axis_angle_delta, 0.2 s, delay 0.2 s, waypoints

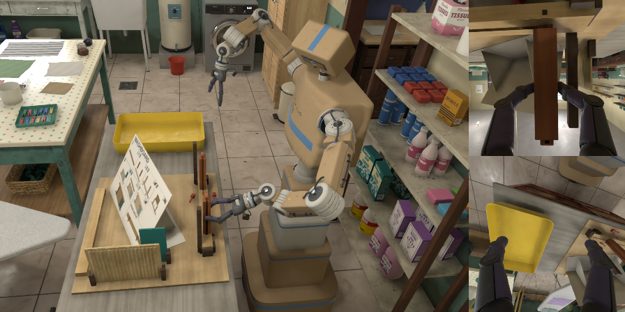R 422 -297 298, 19 6 -98, -26 97 0, 126, tips 0 -74 146, 0 74 147. L 496 348 161, 93 -3 -38, 3 100 -2, 27, tips 0 21 145, 0 -22 146. Base. Camera 558 1317 1173, -12 -79 -61, -99 12 4

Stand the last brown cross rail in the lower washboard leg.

right position: 0.0 -0.1 0.0; index: 0.0 0.0 0.0
left position: 0.0 0.0 -1.2; rotation: -0.21 0.98 0.06 0.9; gripper: 1.3; thumb: 0.0 -2.9 -1.5; index: 0.0 4.5 -2.6
